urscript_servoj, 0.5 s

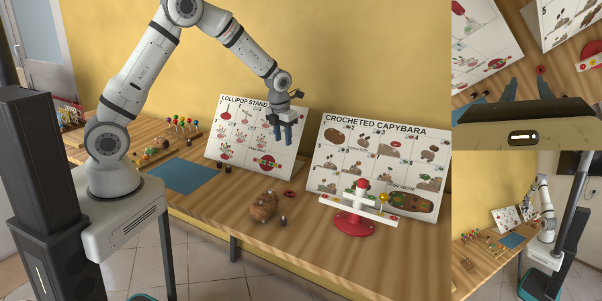R joints 38 30 101 3 37 -15, 522 -354 199, 18 -10 -98, -43 -90 1, 42. Torso joints 558. Base. Camera -457 -675 631, 79 45 -43, 49 -87 -1
servoj([0.6674, 0.5307, 1.7618, 0.0553, 0.6487, -0.2602])
rq_move(159)
set_torso([0.558])
set_base([0.000, 0.000, 0.0000])

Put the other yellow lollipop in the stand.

servoj([0.4259, 0.4641, 1.8925, 0.0176, 0.5707, -0.0611])
